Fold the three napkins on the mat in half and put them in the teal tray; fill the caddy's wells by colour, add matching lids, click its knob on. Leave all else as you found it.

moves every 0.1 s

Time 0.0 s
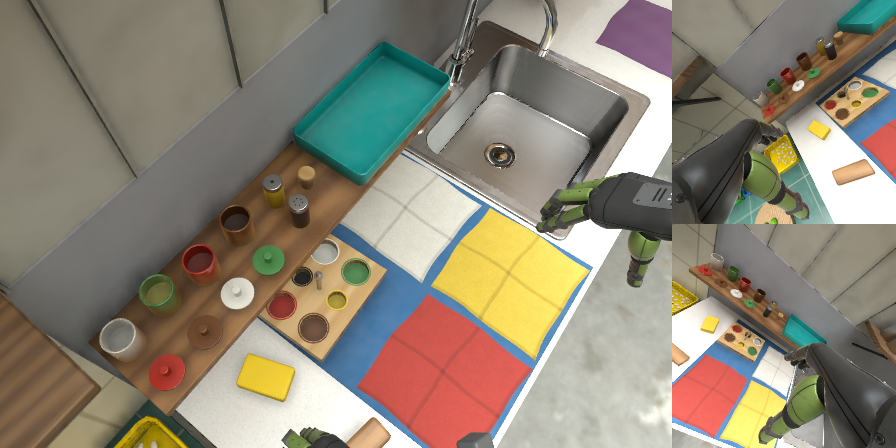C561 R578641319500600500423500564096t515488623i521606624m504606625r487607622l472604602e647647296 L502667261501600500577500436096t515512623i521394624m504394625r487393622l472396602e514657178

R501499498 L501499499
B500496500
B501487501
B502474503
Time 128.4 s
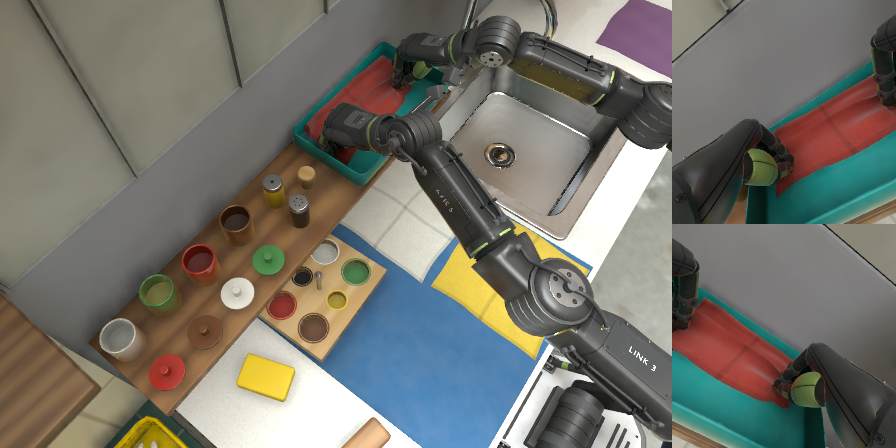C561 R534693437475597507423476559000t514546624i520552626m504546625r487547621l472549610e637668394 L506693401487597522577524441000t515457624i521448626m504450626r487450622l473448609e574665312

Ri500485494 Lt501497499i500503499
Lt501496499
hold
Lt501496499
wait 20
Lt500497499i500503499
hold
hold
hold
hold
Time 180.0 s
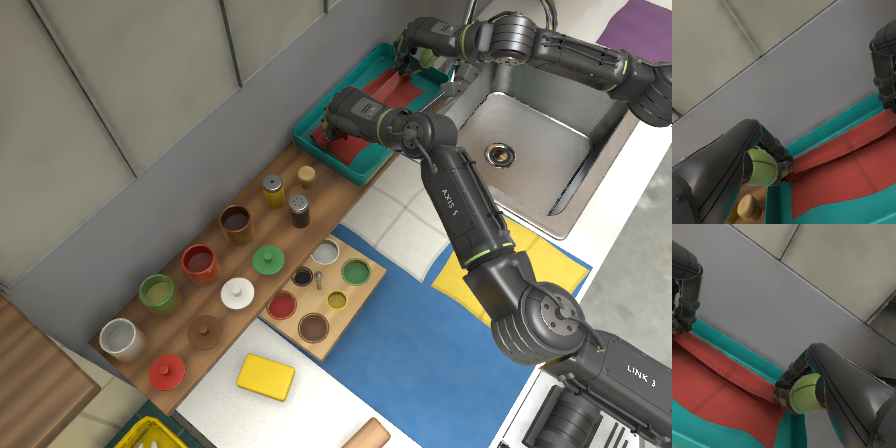C561 R533681436460590516428459555000t515538625i518550625m504549626r487547622l472549610e644668406 L506682402474591534572541445000t516458624i520447626m505449625r487454621l473451610e566658301

R507508496496500495500 L505507495496500495500
R507508496496500495500 L505508495496500495500
R507509497496500495500 L505509495496500496500
R506508497497500495500 L504508495496500496500
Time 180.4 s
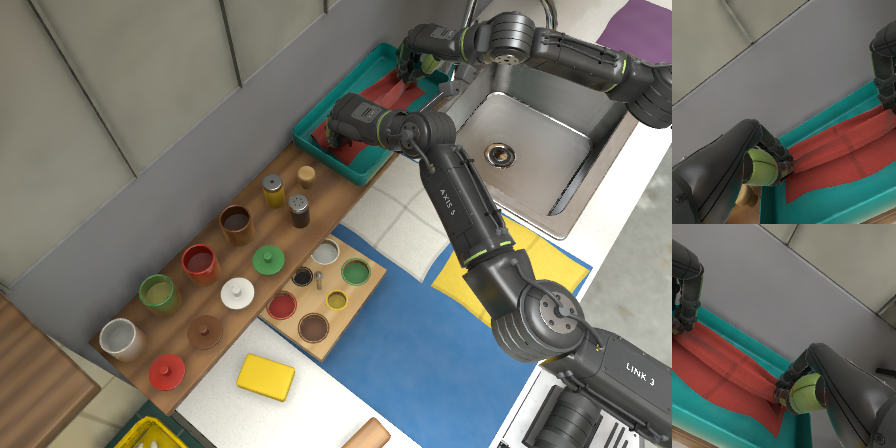C561 R535685435468594510425468558000t515538625i518550625m504549626r487547622l472549610e643668405 L508686400482594528575532442000t516457624i520447626m505449625r487454621l473451610e566659302

R506508497497500496500 L503507496497500496500
R505505497498500497500 L503505496497500497500
R504504499499500498500 L503503497498500498500
hold
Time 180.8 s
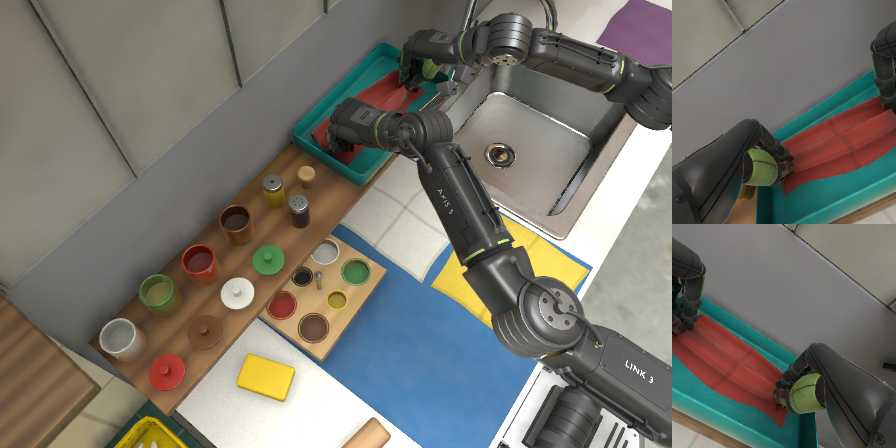C561 R536688434472596507423473559000t515538625i518550625m504549626r487547622l472549610e642668404 L509688399486596525577526441000t516457624i520446626m505449625r487454621l473451610e567660303

L502501497
hold
R503500499
hold
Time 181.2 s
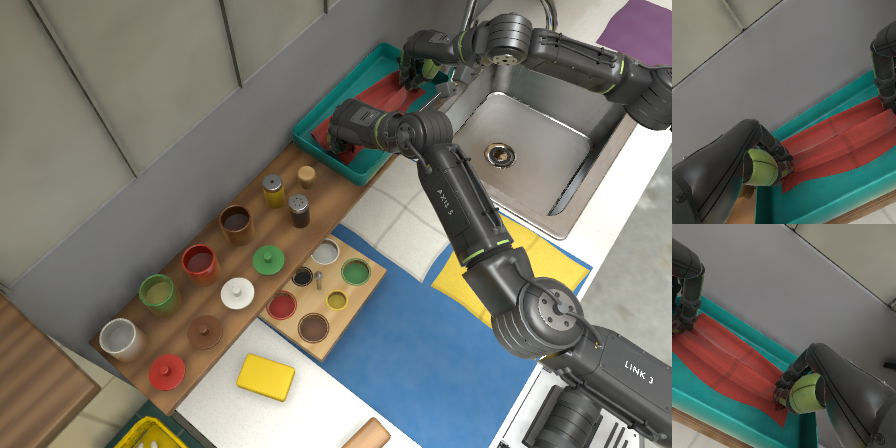C561 R536688433472596507423473559000t515538625i518550625m504549626r487547622l472549610e642669404 L509688399486596525577526441000t516457624i520446626m505449625r487454621l473451610e567660303

hold
R503501500 L501501498
L501502498
R503503500 L501504498
R503505500 L501505498
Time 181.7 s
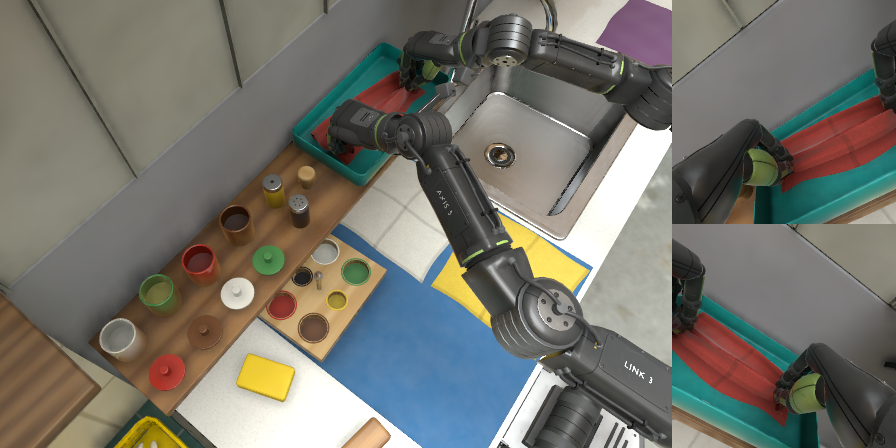C561 R537688433472596507423473559000t515538625i518550625m504549626r487547622l472549610e643669405 L509689399486596525577526441000t516457624i520446626m505449625r487454621l473451610e567660303

R503506500 L500505499
R502505500 L500505499
R502504501 L500504499
R502504501 L499503499
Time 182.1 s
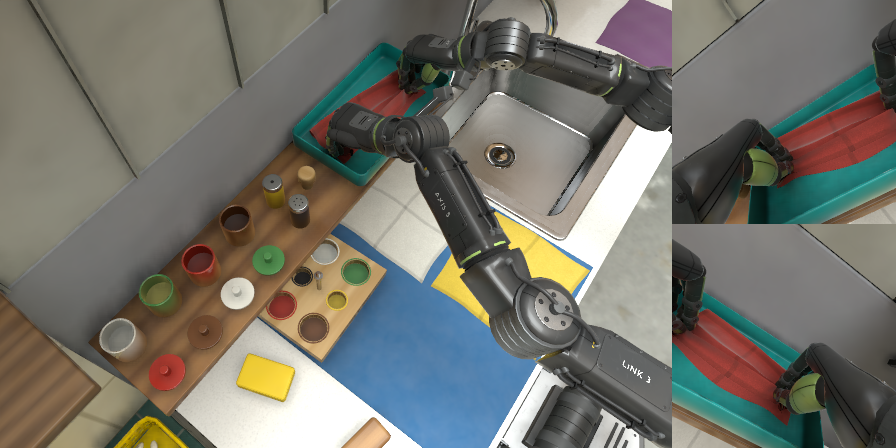C561 R536691434472596507423473559000t515538625i518550625m504549626r487547622l472549610e643670405 L508692400487596525577526441000t516457624i520446626m505449625r487454621l473451610e567662304

R501504501 L499503500500500501500
R500504501500500500500 L498502500
R499503501 L497501500500500501500
R499503502501500500500 L497501500
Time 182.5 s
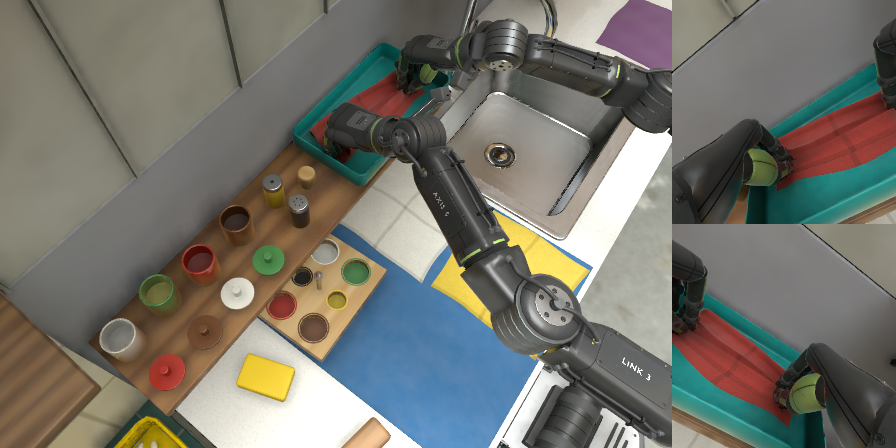C561 R536691434472596507424473559000t515538625i518550625m504549626r487547622l472549610e642670404 L507692401486596525576527441000t516457624i520446626m505449625r487454621l473451610e568663306

R500502502
R501502502 L499499499501500501500
hold
hold
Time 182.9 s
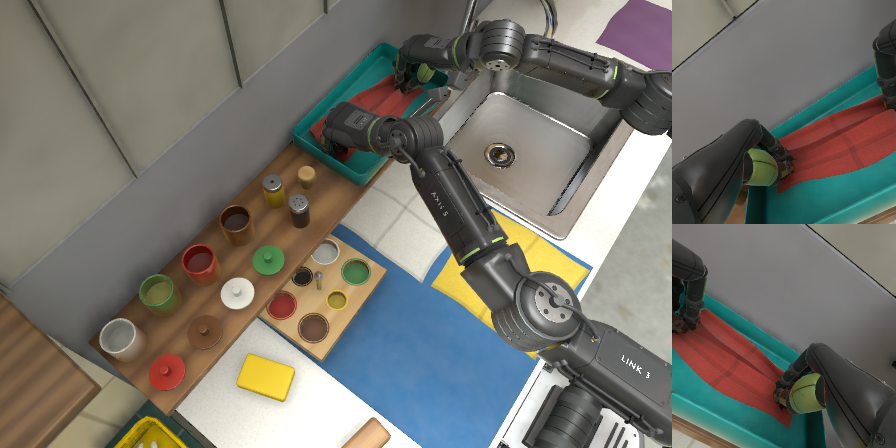C561 R535692435472596508424472558000t515538625i518550625m504549626r487547622l472549610e641670403 L506693401485595526576528441000t516457624i520446626m505449625r487454621l473451610e568663307

hold
R503501500 L502500497
R504501499 L503500496499500500500
R505501499 L504499495499500499500
R506502498499500499500 L505499495
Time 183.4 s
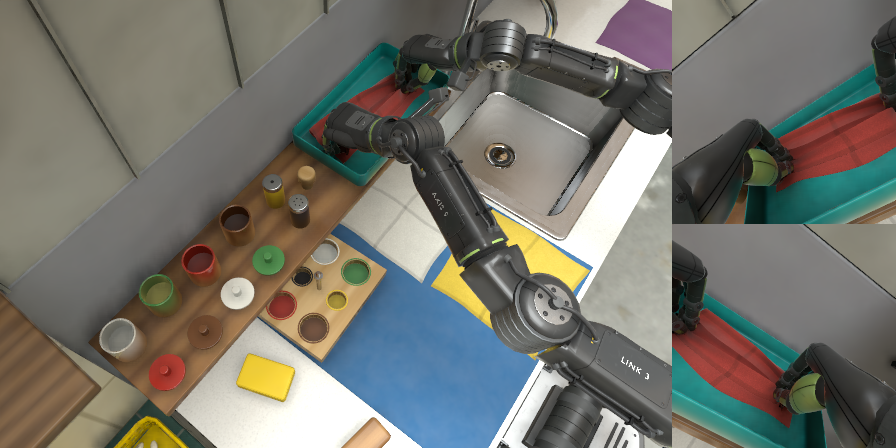C561 R535691435471595508424472558000t515538625i518550625m504549626r487547622l472549610e642670404 L507693401486596525576527441000t516457624i520446626m505449625r487454621l473451610e568663306

R506502498 L506499495499500499500
R506501498499500499500 L506500494
R506502498499500498500 L506500494499500499500e500495497
R506502497499500498500 L506500494e499496498
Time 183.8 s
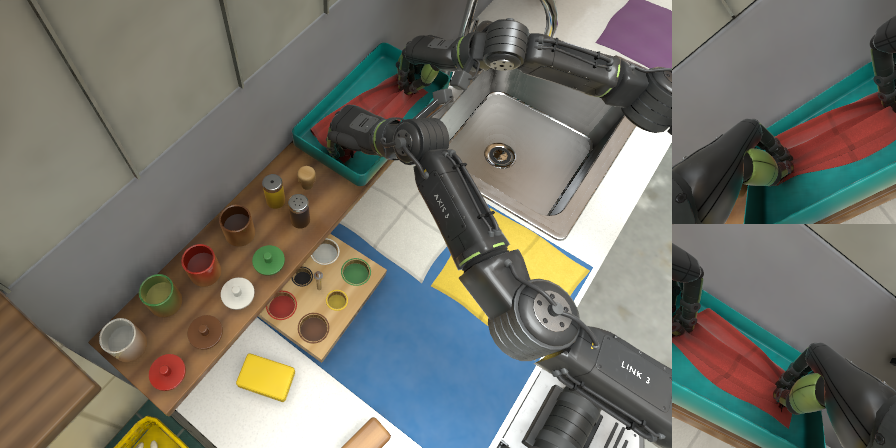C561 R536692434472596507423474559000t515538625i518550625m504549626r487547622l472549610e643671405 L509693400487596525577526441000t516457624i520446626m505449625r487454621l473451610e567661303

R507502497499500498500 L506499494499499499500
R507502497 L507500494498500499500
R507502498499500498500 L506499494498500499500
R507502498 L506499494
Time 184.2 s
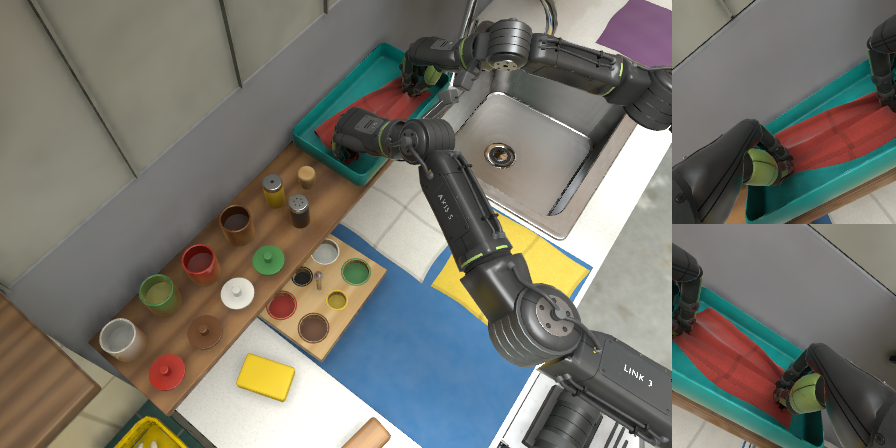C561 R538692433475597505423476559000t515538625i518550625m504549626r487547622l472549610e644671406 L511693398488597523577523441000t516457624i520446627m505449625r487454621l473451610e566660301

R506502498499500498500 L506500494499500499500
R506502498 L506500495499500499500
R506502498499500499500 L505500495499500499500
R506502498499500499500 L504499495499500499500
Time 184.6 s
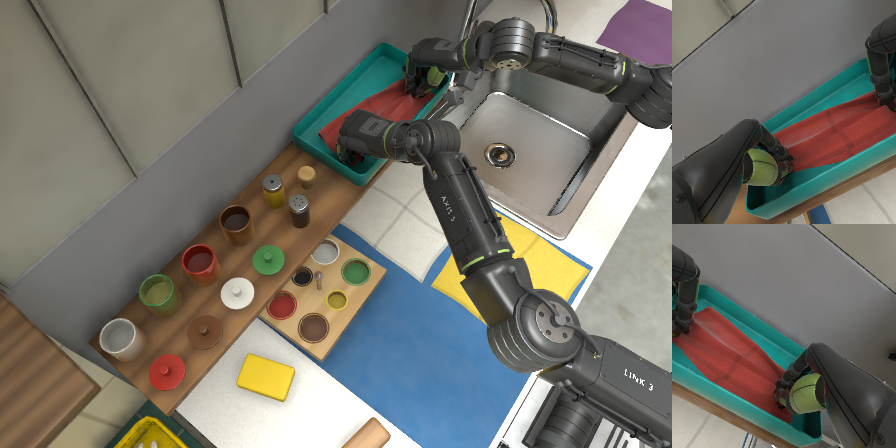C561 R540692432476597504422478559000t515538625i518550625m504549626r487547622l472549610e645671407 L513693396490597522578522441000t516457624i520446627m505449625r487454621l473451610e565659299

R505502499 L504499496499500499500
R504502499 L504499496499500499500i500517493
R504502499500500499500
R503502500
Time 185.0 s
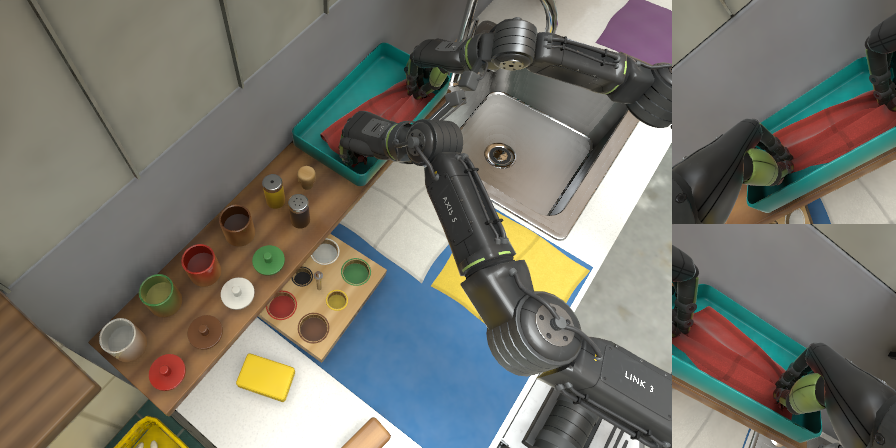C561 R541692431477597504422479559000t515538625i518550625m504549626r487547622l472549610e645671408 L515693395491597521578520440000t516457624i520446627m505448625r487454621l473451610e564659298

Lm500506497
hold
hold
R502498500 L501496499500500501500
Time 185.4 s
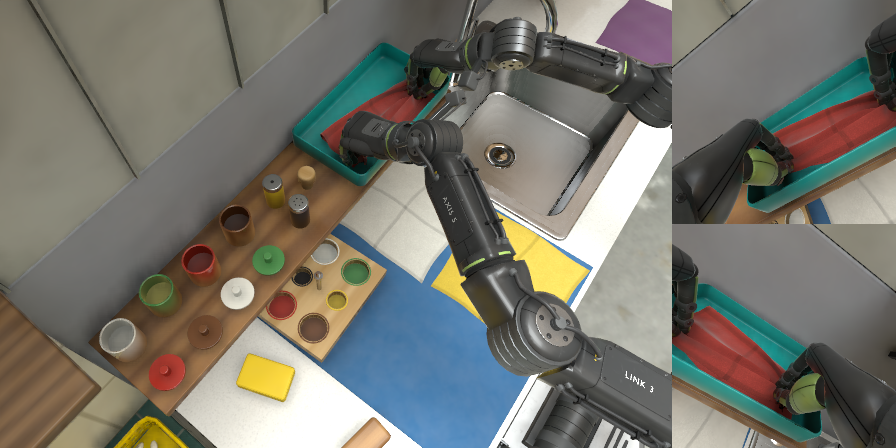C561 R541692431477597504422479559000t515538625i518550625m504549626r487547622l472549610e645671408 L515693395491597521578520440000t516456624i521446627m504449625r487454621l473451610e564659298

R502494501501500501500 L500492499501500502500
R501487501502500502500 L499486500502500502500
R500481501503500503500 L499482500502500503500
R499477501503500504500e499487496 L498479500503500504500
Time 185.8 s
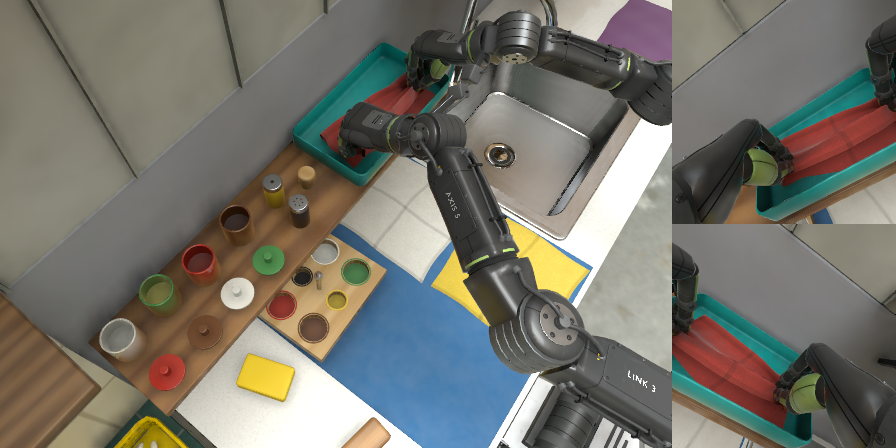C561 R540686432473596507423475559000t515538625i518550625m504549626r487547622l472549610e645669407 L514687396487596524577525441000t516457624i521446627m504449625r487454621l473451610e565657298

R499476501503500505500e497489496 L498477500504500505500
R499477502504500505500e496492496 L497478500504500505500
R498480502504500505500 L497482501503500505500
R497483503504500505500 L496483502503500505500
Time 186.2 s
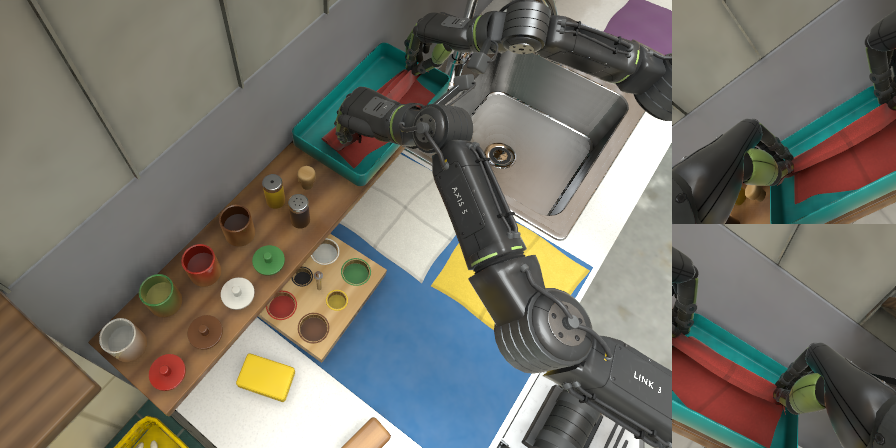C561 R538676433466593512425466557000t515538625i518550625m504549626r487547622l472549610e645664407 L512678398480594529575533443000t516457624i521446627m504449625r487454621l473451610e566654297

R497486503504500505500 L495485502504500505500
R496486504504500505500 L495486503504500505500
R496486504504500505500 L494486503504500506500
R495487504504500506500 L493487503504500506500
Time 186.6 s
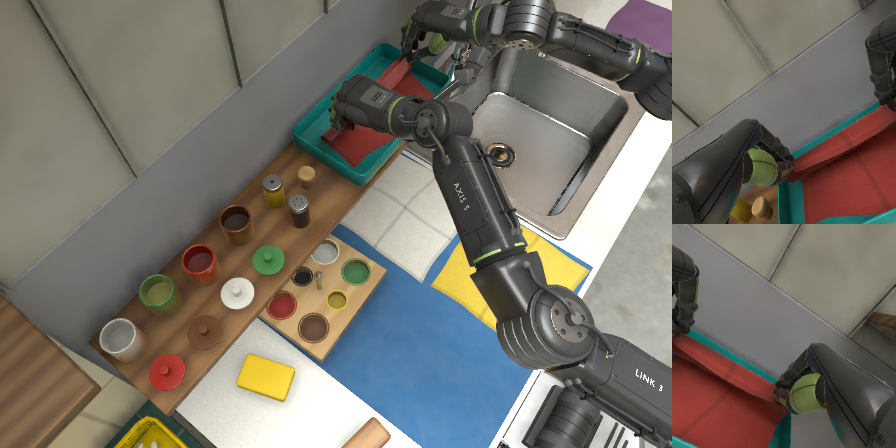C561 R535671435460590517428457555000t515538625i518550625m504549626r487547622l472549610e645663406 L508672400473590534572543445000t516457624i521446627m504449625r487454621l473451610e566654298

R495489505505500506500 L493489504505500506500
R495493505505500505500 L494493504505500506500
R495496505504500505500 L494496504504499505500
R495499505504500505500 L493498504504499505500
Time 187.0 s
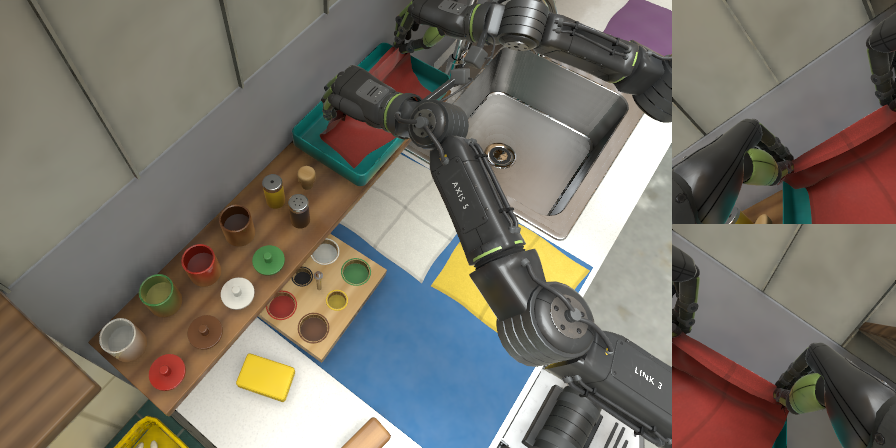C561 R531668438453585522432448552000t515538625i518550625m504549626r487547622l472549610e644663405 L505669403466585540568551448000t516457624i521446627m504449625r487454621l473451610e567654300

R495502505504500505500 L493499504504500505500
R495504505503500505500 L493501504503500505500e504504506
R495506505503500505500 L494501504503500505500
R495508505504501505500 L495500503504500505500
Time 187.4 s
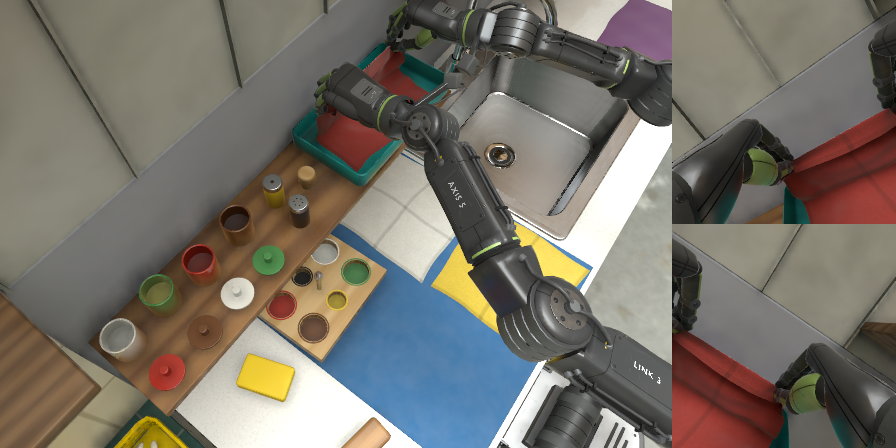C561 R528670441447580527436441549000t515538625i518550625m504549626r487547622l472549610e643666405 L501669405460580544564559451000t516457624i521446627m504449625r487454621l473451610e567655301

R496509505504500504500 L495502503504500504500
R496508504503500504500 L495502502503500504500
R497508504503500504500 L495502502502500504500
R497509504503500503500 L496503502502499504500
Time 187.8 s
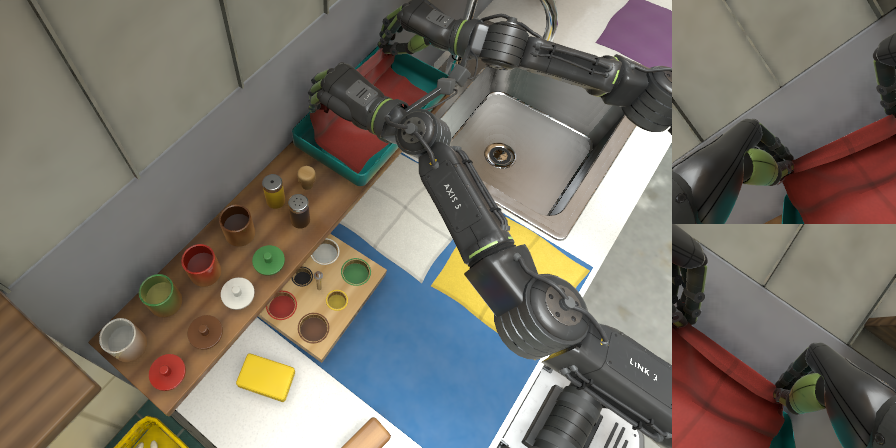C561 R525673443442576530439435546000t515538625i518550625m504549626r487547622l472549610e642670405 L498670407456576548561564453000t516457624i521446627m504449625r487454621l473451610e568658303

R497509504502500503500 L497505502503499503500
R498509504502500503500 L496507501503500503500
R498509503502500503500 L496508500502500503500
R498509502502500502500 L497508500502500503500
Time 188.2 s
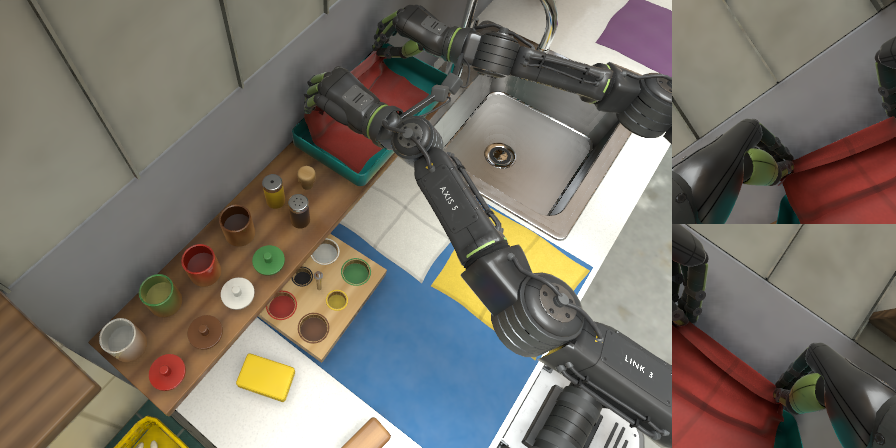C561 R523677444439572532442431544000t515538625i518550625m504549626r487547622l472549610e641673404 L496673409453572550558568456000t516457624i521446627m504449625r487454621l473451610e568661305

R499509502502500502500 L498508500
R500506502 L499506499501500501500
R501504501501501501500 L501503499501500501500
L501501498
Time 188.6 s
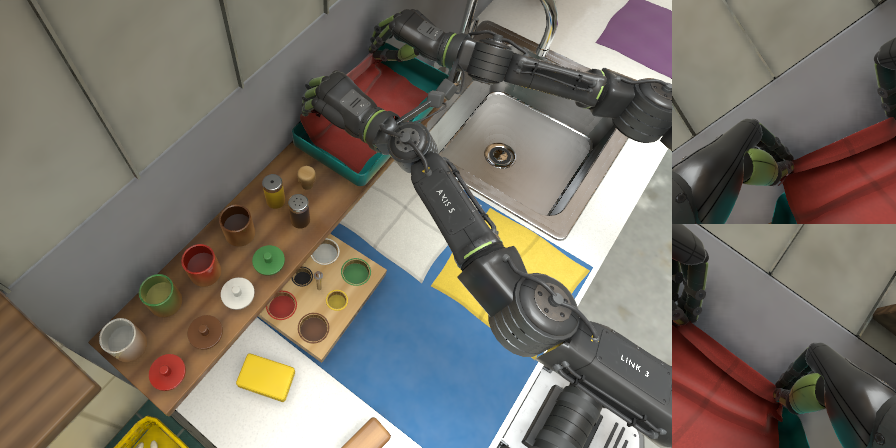C561 R521679445438570534444429543000t515538625i518550625m504549626r487547622l472549610e640675402 L495676410452571552556570456000t516457624i521446627m504449625r487454621l473451610e567663305

hold
L502500497
hold
hold
hold
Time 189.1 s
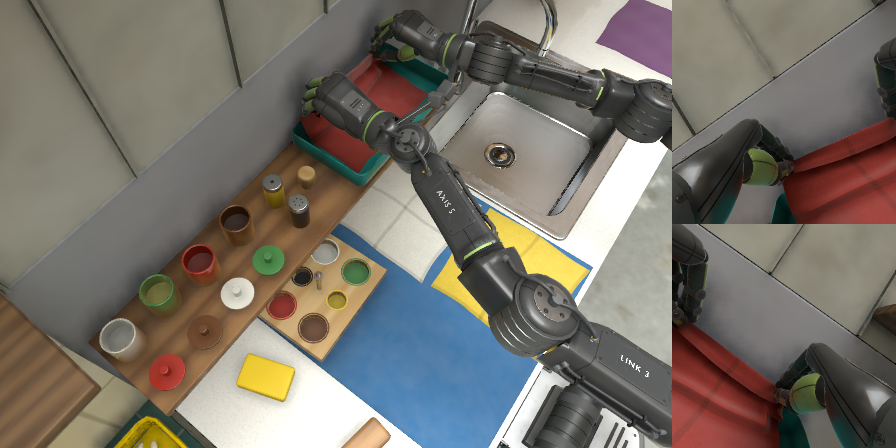C561 R521679445438570534444429543000t515538625i518550625m504549626r487547622l472549610e640675402 L495676410452571552556570456000t516457624i521446627m504449625r487454621l473451610e567663305

R503497500 L502498497
R503494500 L502496497
R503492499 L501494497
R503491499499500499500 L501493498499499500500
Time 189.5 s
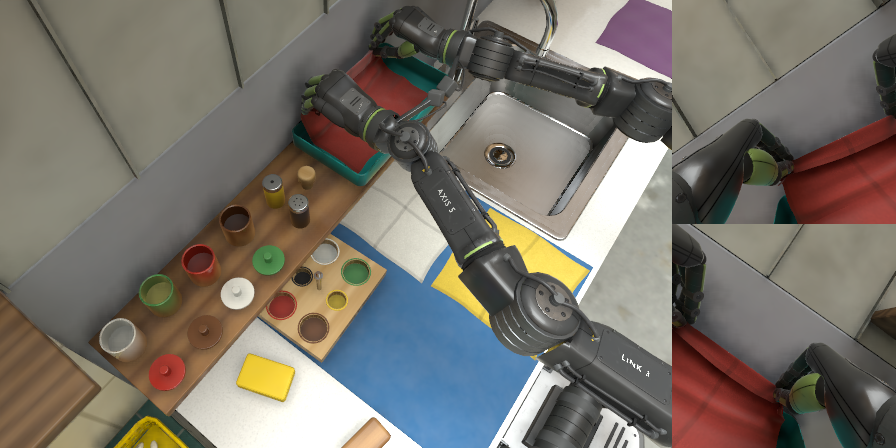C561 R521677446438570534444429543000t515538625i518550625m504549626r487547622l472549610e639674402 L495674410452571552556570456000t516457624i521446627m504449625r487454621l473451610e568663306

R503490500 L502493498499499499500
R503490500 L502493497
R503491499 L502494497
R503493499500500499500 L502495497
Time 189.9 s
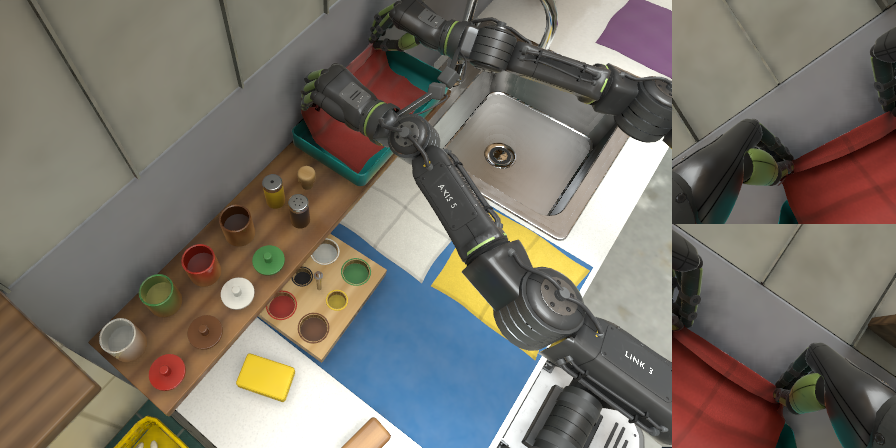C561 R521673446438571533443430544000t515538625i518550625m504549626r487547622l472549610e638671400 L495672410452572551557569456000t516457624i521446627m504449625r487454621l473451610e569662307

R503496499
hold
hold
hold
R504502499 L503500497
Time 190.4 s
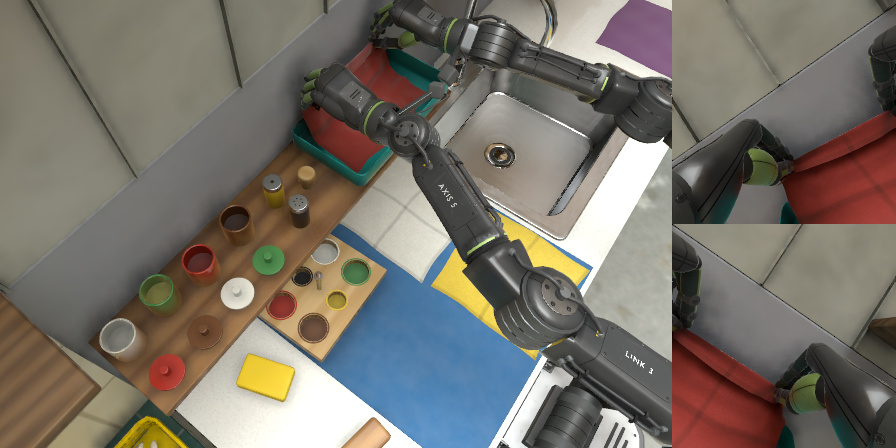C561 R521672446439572533442431544000t515538625i518550625m504549626r487547622l472549610e637670398 L495671410452572551557569456000t516457624i521446627m504449625r487454621l473451610e569661307

R505504498 L503501497
R505507498 L503503497
R505509498 L503505497
R505509498 L503505496
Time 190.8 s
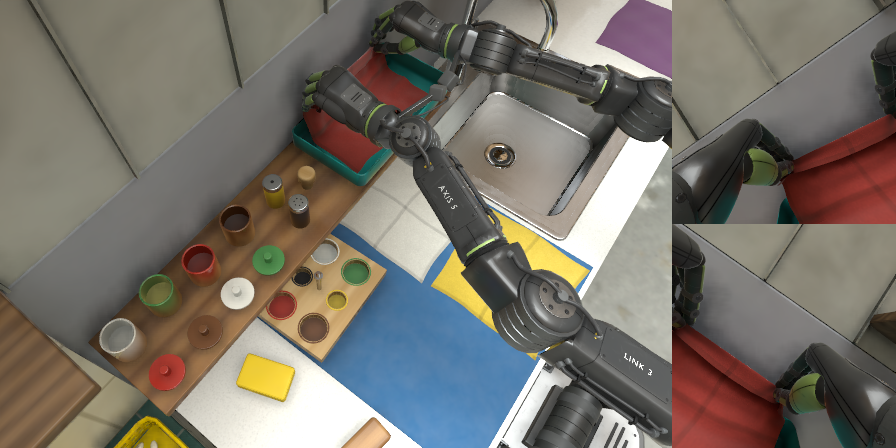C561 R521675446439572533443431544000t515538625i518550625m504549626r487547622l472549610e639672400 L495673410452572551557569456000t516457624i521446627m504449625r487454621l473451610e568662306

R505509498e503502504 L503506496
R506509497499500499500e503501504 L504506495499500499500
R506507497e502505502 L504507494498500498500
R507508497498500497500e501503501 L506507494498500497500
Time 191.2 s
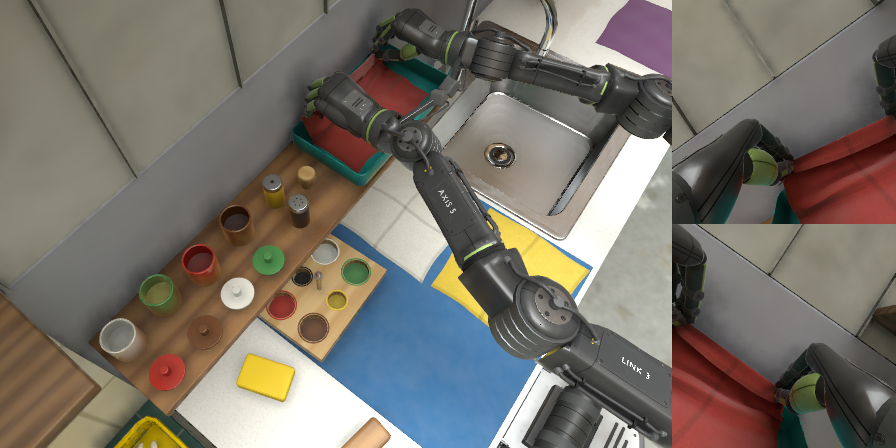C561 R523679445440573532442432545000t515538625i518550625m504549626r487547622l472549610e641673403 L497676409454573549559567455000t516457624i521446627m504449625r487454621l473451610e567662304

R508508496497500496500e501500502 L507507493497500496500
R509506495496500495500 L507507492496500495500
R509508495495500494500 L508509493496500495500
R508506496496500494500 L508508493496500495500
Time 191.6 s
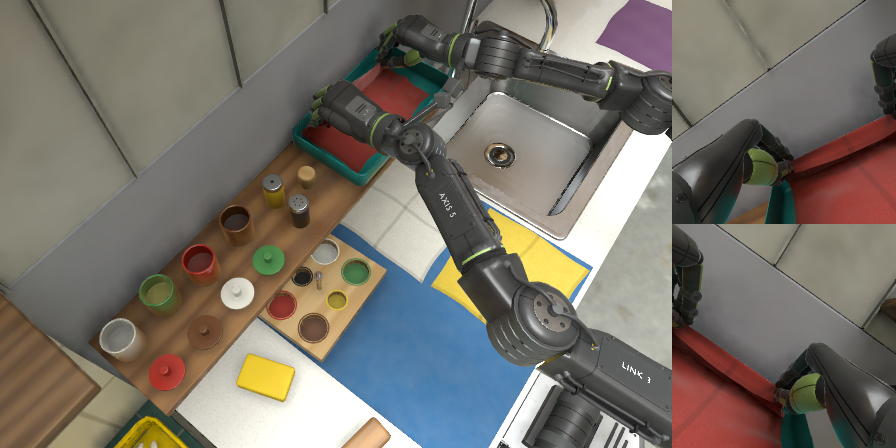C561 R525682443445579528437440549000t515538625i518550625m504549626r487547622l472549610e642672405 L500680407459579546563561452000t516457624i521446627m504449625r487454621l473451610e566661302

R508506495496500494500 L508507492496500495500
R508506495496500495500 L507506493496500495500
R508505495497500495500 L507506494496500495500
R508505496496500495500 L507506494496500495500
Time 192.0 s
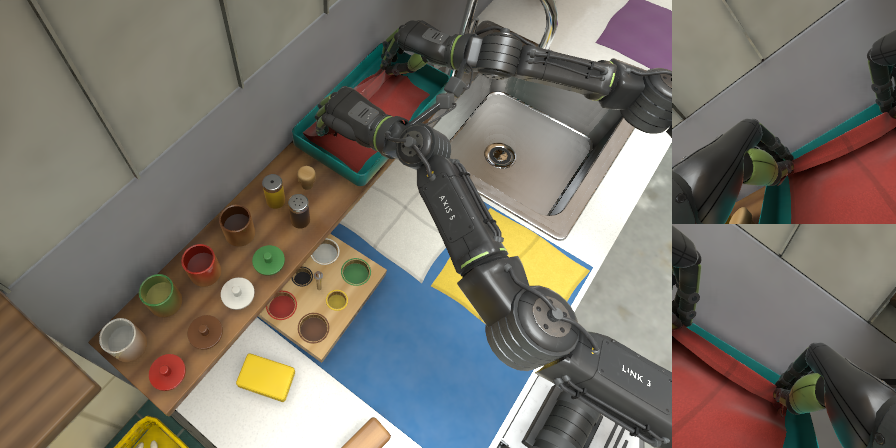C561 R528685441452584523432447551000t515538625i518550625m504549626r487547622l472549610e643672406 L502683404465584541567553448000t516457624i521446627m504449625r487454621l473451610e565661300

R508505496496500495500 L507506493496500495500
R507505496496500495500 L507506493496500495500
R507504495496500495500 L506506494496500495500e503498505
R507504495497500495500 L506506494496500495500
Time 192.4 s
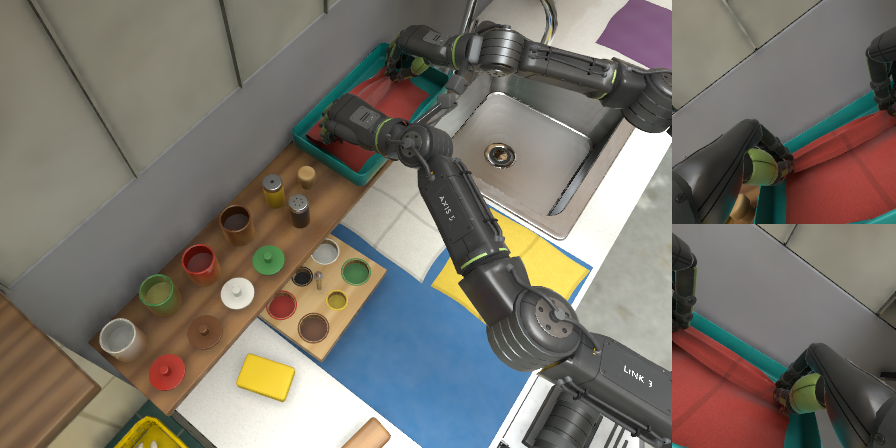C561 R530688439458589518429455554000t515538625i518550625m504549626r487547622l472549610e643671405 L505686403472589536571545446000t516457624i521446627m504449625r487454621l473451610e565660300

R507504496497500495500 L507505494496500495500
R507503496497500495500 L507504494496500495500
R507504496496500495500 L506505494496500496500
R507503496497500495500 L506506495496500496500
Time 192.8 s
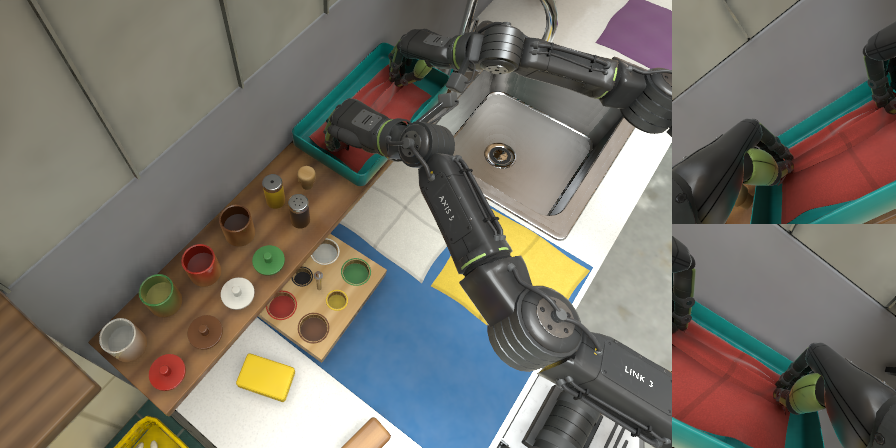C561 R532690437464592513426463557000t515538625i518550625m504549626r487547622l472549610e642671405 L507689401478592531574537443000t516456624i521446627m504449625r487454621l473451610e565659300

R507503496497500496500 L506505495497500496500
R507502497497500497500 L505503495497500497500
R506502497498500498500 L504502496498500498500
hold
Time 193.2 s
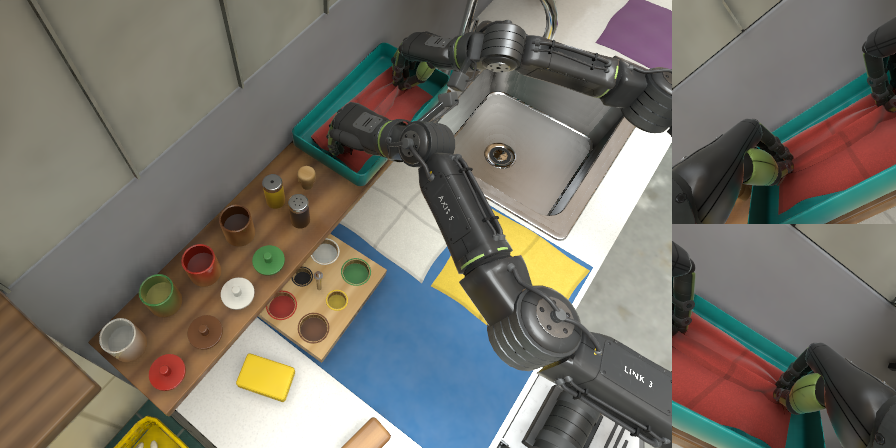C561 R534691436468594511425468558000t515538625i518550625m504549626r487547622l472549610e642670405 L508691400481594528575532442000t516456624i521446627m504449625r487454621l473451610e565659300

R503500500500500499500
hold
hold
R503498499 L501498497499500499500
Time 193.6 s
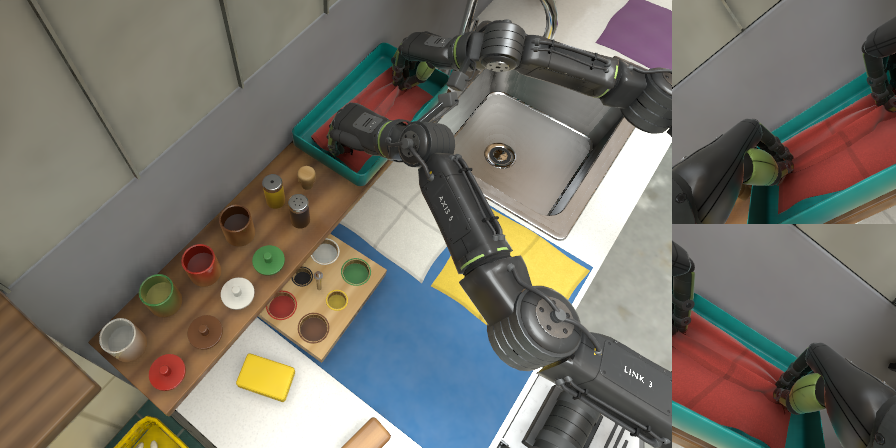C561 R534691436468594510425468558000t515538625i518550625m504549626r487547622l472549610e642670404 L509691400482594528575532442000t516456624i521446627m504449625r487454621l473451610e565660300

R504497498499500499500 L502497497
R505495497498500498500 L503495497498500498500
R506493497498500497500 L503494497498500497500
R507493497499500497500 L504494497498500498500
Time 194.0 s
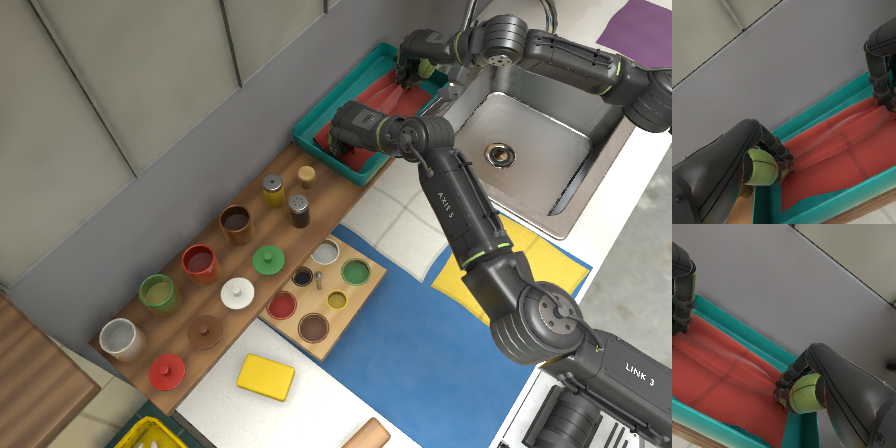C561 R535689435471595508424472558000t515538625i518550625m504549626r487547622l472549610e641669403 L509689399485595526576528441000t517456624i521446627m504449625r487454621l473451610e566659301

R506495496498500498500 L504496497498500498500
R507497496498500497500 L504497496498500497500
R507499496498500497500 L504498496498500497500
R508499496498500497500 L505499495497500497500
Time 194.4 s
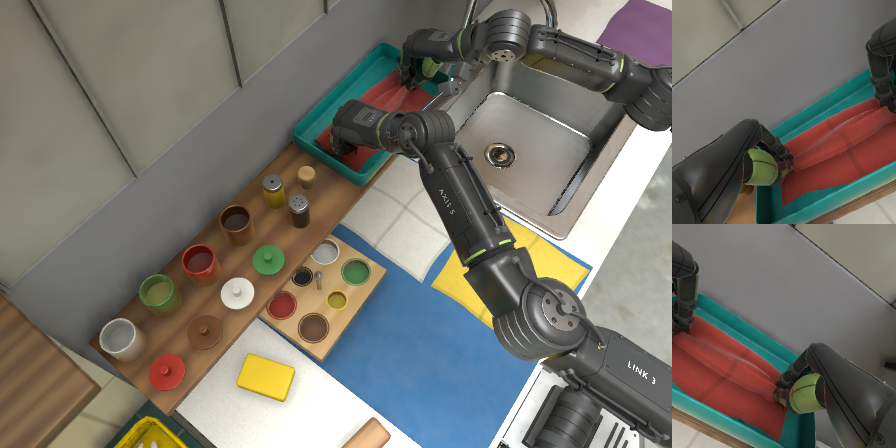C561 R537688434475597505423477559000t515538625i518550625m504549626r487547622l472549610e641667403 L510688398489597523577523441000t517456624i521446627m504449625r487454621l473451610e567658302

R508499495498500497500 L506499495497500497500
R508499495498500497500 L506499495498500498500
R508499495498500497500 L505499495498500498500
R507499496498500498500 L504499495498500498500
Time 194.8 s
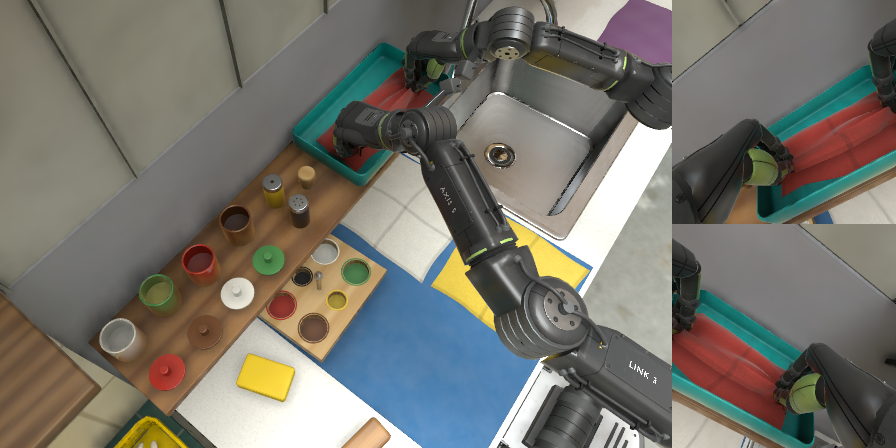C561 R539688432479598502422482560000t515538625i518550625m504549626r487547622l472549610e642667403 L512688397493598520578518440000t517456624i521446627m504449625r487454621l473451610e567658303

R505499498499500499500
hold
R503499499 L502500498
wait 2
R503501500 L501501498
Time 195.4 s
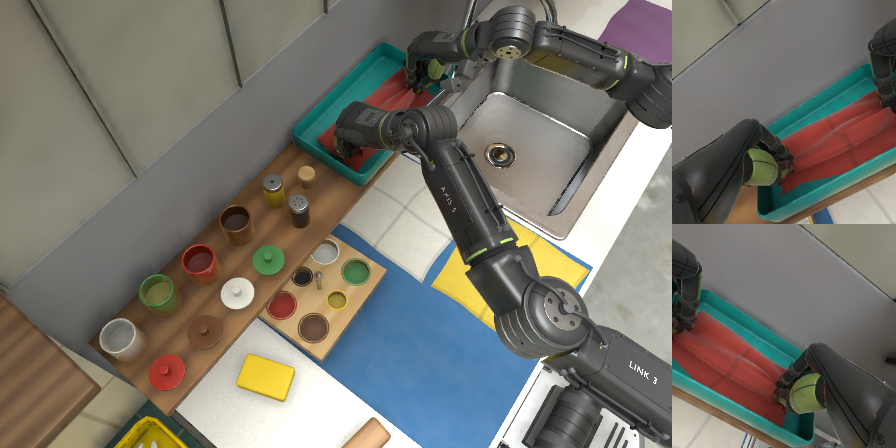C561 R540688431480598502422483560000t515538625i518550625m504549626r487547622l472549610e642666404 L513688396493598519578517440000t517456624i521446627m504449625r487454621l473451610e567657303

R502502500 L501502499
R501504501 L500504499
R501504501 L500505499
R501505501 L500505499
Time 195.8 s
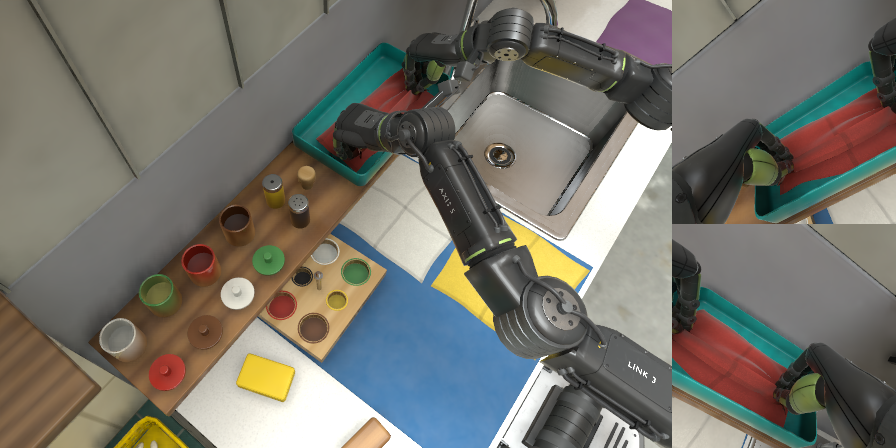C561 R539689432479598502422483560000t515538625i518550625m504549626r487547622l472549610e642667403 L512690397493598519578517440000t517456624i521446627m504449625r487454621l473451610e567658303

R501505501 L500505499
R501504500 L500505499
R501503500 L500504499
hold
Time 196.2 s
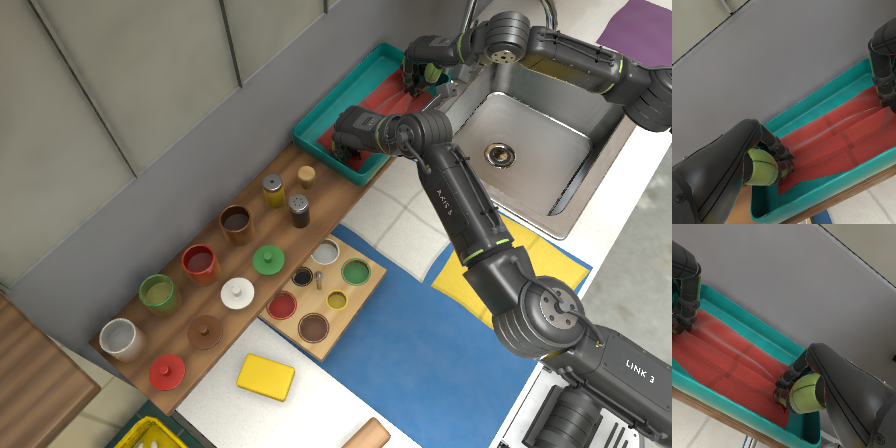C561 R539691432479598502422483560000t515538625i518550625m504549626r487547622l472549610e641668403 L512692397493598520578518440000t517456624i521446627m504449625r487454621l473451610e567660304

hold
L501501498
hold
Rt502521492l500501500 Li499517493r500499500
Rt501514494i502492497m500499498r500505500l499505500 Lt500487494i500511496m500501499r500495501l499495500
Rt500501498i502504500m500509499r500511500l499513501 Lt499503499i500499498m500493500r500489501l499490500
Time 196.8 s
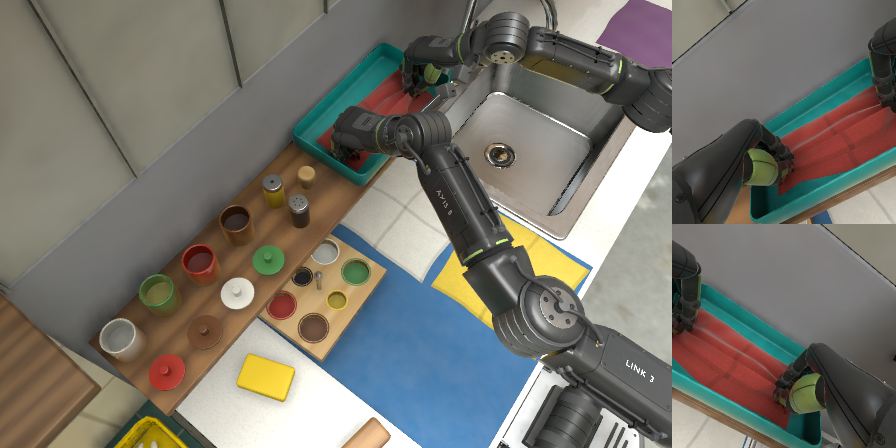C561 R539691432480598502422482560000t516538624i520551626m504549625r487549621l472552609e641668403 L511692397493598519578518440000t517456624i522445627m504448625r487450622l472449610e567660304

Rt500492500i502514501m500516501r499519502l501513500 Lt498514500i499491499m500487500r500485501l498484500
Rt499490501i501514500m500515501r500513500l501511500 Lt498516501i499488500m500487501r501490499l500489500
Rm500508500r501507499l501506499 Li500491500m500493501r500492499l500493500
Rt500496500r501502499l500505499 Lt500505500i500498499l501496500
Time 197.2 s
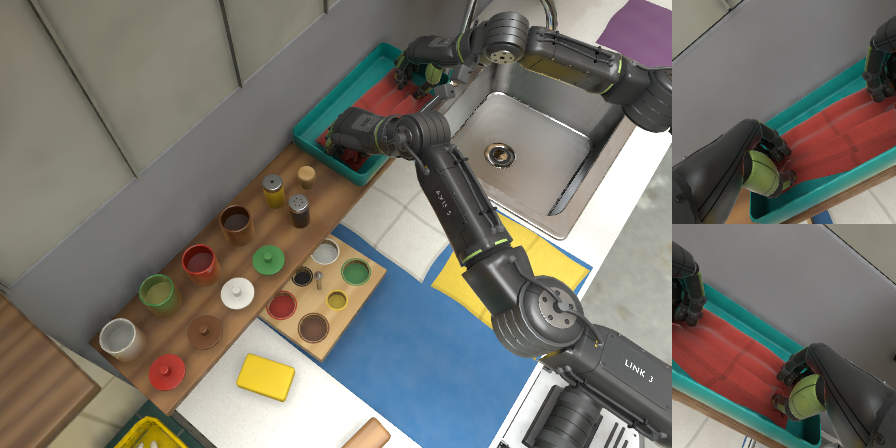C561 R539692433480598502422483560021t515529625i521565626m504565625r487564621l472565609e641668403 L511693397493598519578517440022t515471624i521434626m504435625r488437621l472435610e567660304

Ri500501500 Lt500501500i500501499
Rl500502500
R502497498 L502496499
R502495498 L502494499
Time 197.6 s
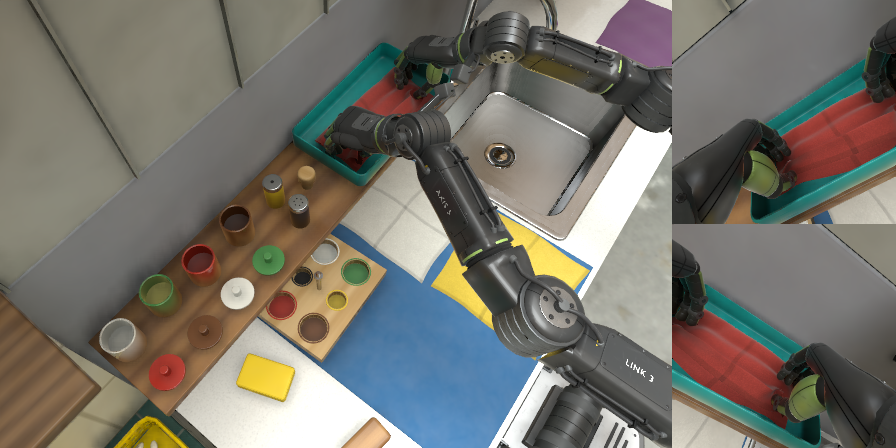C561 R539691433480598502422483560021t515529624i521565626m504565625r488565622l472568609e641668403 L511692397493598519578517440022t515472624i521435625m504435626r487435621l473433610e567660304

R503492498 L503492498t500499500
R503491498 L503491498
R503489498 L503490498
R503489498 L503489498
